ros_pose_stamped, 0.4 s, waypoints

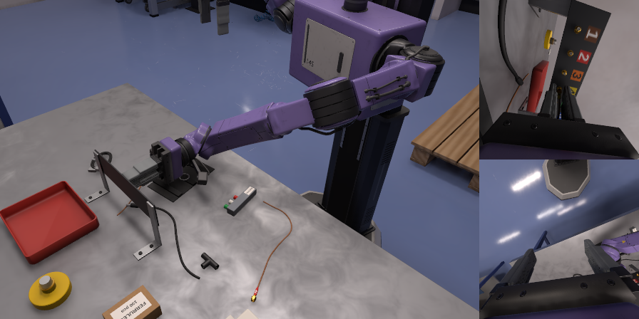R 393 -161 281, 0 0 -100, 0 100 0, 94. L 737 99 78, 97 23 0, -2 8 100, 15. Base. Camera 826 745 623, -38 -68 -63, -87 49 -1
right_pose: {position: {x: 0.3926, y: -0.1608, z: 0.2814}, orientation: {x: 0.001, y: 1.000, z: 0.000, w: 0.000}}
right_gripper: {position: 0.0940}
left_pose: {position: {x: 0.7368, y: 0.0986, z: 0.0777}, orientation: {x: 0.415, y: 0.573, z: 0.537, w: 0.459}}
left_gripper: {position: 0.0145}
base: {forward: 0.0000, left: 0.0000, turn_left: 0.000}

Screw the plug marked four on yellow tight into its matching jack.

right_pose: {position: {x: 0.3925, y: -0.1604, z: 0.2817}, orientation: {x: 0.001, y: 1.000, z: 0.000, w: 0.000}}
left_pose: {position: {x: 0.7370, y: 0.0985, z: 0.0782}, orientation: {x: 0.360, y: 0.609, z: 0.493, w: 0.507}}
left_gripper: {position: 0.0000}
